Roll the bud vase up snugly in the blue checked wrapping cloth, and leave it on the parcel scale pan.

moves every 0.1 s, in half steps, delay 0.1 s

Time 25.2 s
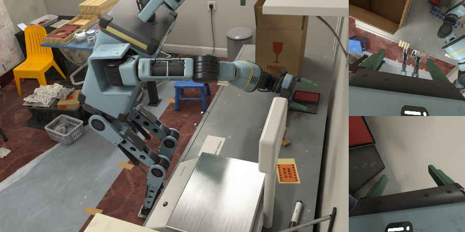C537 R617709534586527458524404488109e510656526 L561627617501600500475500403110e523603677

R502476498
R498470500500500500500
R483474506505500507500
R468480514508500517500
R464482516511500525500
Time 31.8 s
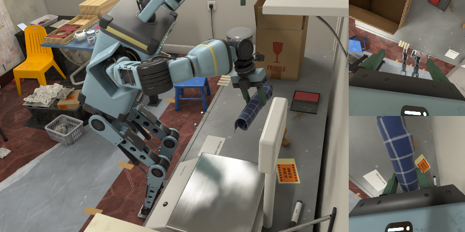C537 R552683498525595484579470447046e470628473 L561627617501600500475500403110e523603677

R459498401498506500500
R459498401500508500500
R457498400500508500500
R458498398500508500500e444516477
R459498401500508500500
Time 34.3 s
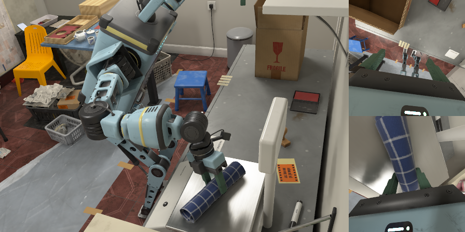C537 R507701420521595478567469432046e423651456 L561627617501600500475500403110e523603677

R500500500500500500500
hold
hold
hold
R500500500
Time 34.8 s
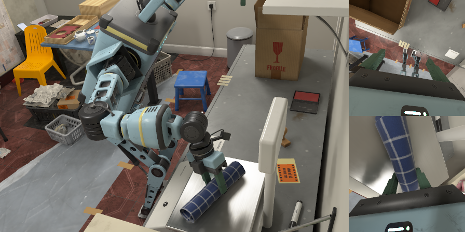C537 R507701420522595478567469432046e423652456 L561627617501600500475500403110e523603677

hold
hold
hold
R500500500500500500522
hold
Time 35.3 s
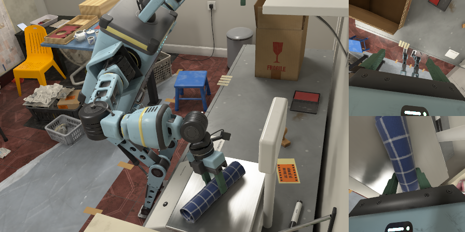C537 R507701420521595478567469432046e423652456 L561627617501600500475500403110e523603677

hold
hold
hold
R496488504
R491470509502500502500
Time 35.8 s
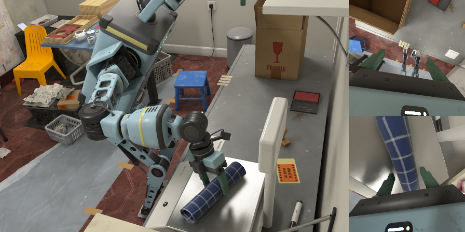C537 R507700420521595478567469432068e423652456 L561627617501600500475500403110e523603677

R486450513
R486436514
R484424516
R482416520
R482422518
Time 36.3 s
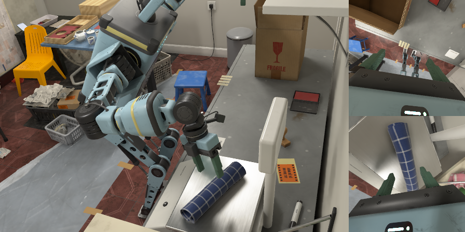C537 R503684424521595479567470432068e421650456 L561627617501600500475500403110e523603677

R486442513
R493466507
R498488504
hold
hold
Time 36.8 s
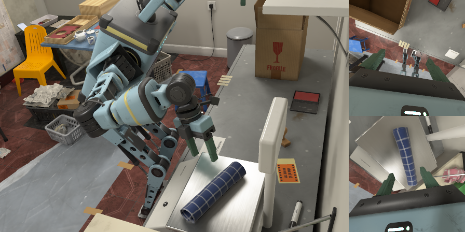C537 R501673426520596479567470432068e421649457 L561627617501600500475500403110e523603677

hold
hold
hold
hold
hold
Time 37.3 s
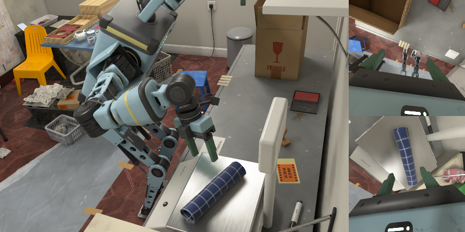C537 R501673426520596479567470432068e421649457 L561627617501600500475500403110e523603677

hold
hold
hold
hold
hold
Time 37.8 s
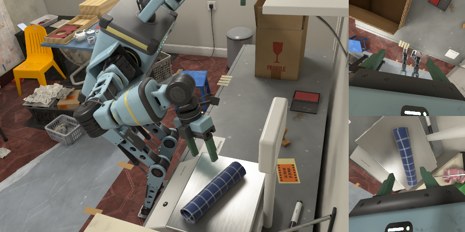C537 R501673426520596479567470432068e421649457 L561627617501600500475500403110e523603677

done
